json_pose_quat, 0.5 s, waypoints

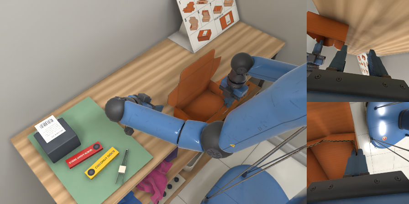R 341 -59 52, 0 0 -100, -100 6 0, 2. L 525 194 115, 3 -77 -64, 100 8 -5, 50. Base. Camera 94 630 890, 44 -45 -78, -72 -69 -1
{"right": {"position": [0.341, -0.059, 0.052], "rotation": [0.001, -0.686, 0.727, 0.000], "gripper": 0.002}, "left": {"position": [0.525, 0.194, 0.115], "rotation": [0.296, 0.607, 0.673, -0.302], "gripper": 0.050}, "base": [0.000, 0.000, 0.000]}

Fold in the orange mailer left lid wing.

{"right": {"position": [0.342, -0.060, 0.051], "rotation": [-0.004, -0.688, 0.726, 0.001], "gripper": 0.000}, "left": {"position": [0.539, 0.152, 0.101], "rotation": [0.317, 0.643, 0.613, -0.333]}, "base": [0.000, 0.001, 0.001]}
